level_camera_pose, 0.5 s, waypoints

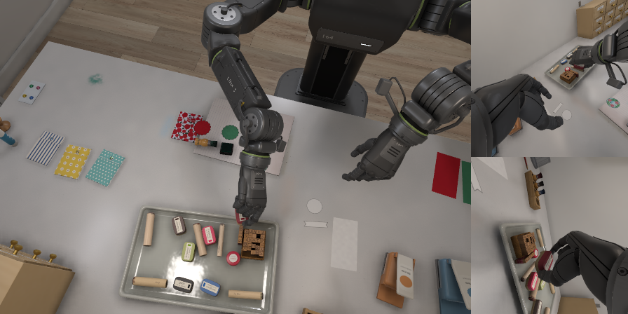R -1 702 189, -45 84 -31, 29 -19 -94, 21, tips 12 19 104, 12 67 104, 6 37 55, -8 34 49, -18 34 44. L 220 598 255, -28 94 19, 45 -5 89, 26, tips 13 -13 105, 13 -66 105, 5 -37 63, -8 -34 55, -18 -33 50. Camera 797, -2 91 42, 100 2 0
R500675297455584469529481406021t500500500i500500500m500500500r500500500l500500500 L555649314472594519545495589026t500500500i500500500m500500500r500500500l500500500

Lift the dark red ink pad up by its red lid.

R508672309476580445560468427005t505540480i508453479m500501498r500501499 L541655309451578539558496581026m500501499
